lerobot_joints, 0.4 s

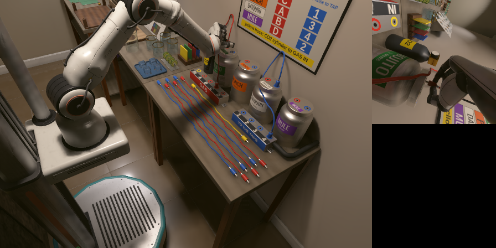R joints -9 45 87 116 45 127, 897 240 236, 95 3 -31, -2 100 2, 2, tips 25 49 154, 26 81 156, 9 64 89, -14 62 79, -31 59 72. Torso joints 595. Base. Camera 69 -696 866, 36 59 -72, 87 -50 2
{"j1.pos": -9.3, "j2.pos": 45.4, "j3.pos": 86.9, "j4.pos": 116.2, "j5.pos": 45.4, "j6.pos": 127.2, "grip.pos": 2, "thumb_x.pos": 24.9, "thumb_y.pos": 49.1, "thumb_z.pos": 154.2, "index_x.pos": 25.8, "index_y.pos": 81.3, "index_z.pos": 156.4, "middle_x.pos": 9.4, "middle_y.pos": 64.0, "middle_z.pos": 89.2, "ring_x.pos": -14.4, "ring_y.pos": 61.5, "ring_z.pos": 79.0, "little_x.pos": -31.3, "little_y.pos": 59.4, "little_z.pos": 71.6, "t1.pos": 595.1, "forward.pos": 0.0, "left.pos": 0.0, "turn_left.pos": 0.0}

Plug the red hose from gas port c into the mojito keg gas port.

{"j1.pos": -9.2, "j2.pos": 46.0, "j3.pos": 86.9, "j4.pos": 116.5, "j5.pos": 45.8, "j6.pos": 126.3, "grip.pos": 0, "thumb_x.pos": 27.9, "thumb_y.pos": 65.1, "thumb_z.pos": 147.1, "index_x.pos": 28.8, "index_y.pos": 65.8, "index_z.pos": 147.4, "middle_x.pos": 9.4, "middle_y.pos": 64.0, "middle_z.pos": 89.3, "ring_x.pos": -15.0, "ring_y.pos": 61.3, "ring_z.pos": 79.2, "little_x.pos": -30.3, "little_y.pos": 59.4, "little_z.pos": 72.6, "t1.pos": 594.9, "forward.pos": 0.0, "left.pos": 0.0, "turn_left.pos": 0.0}
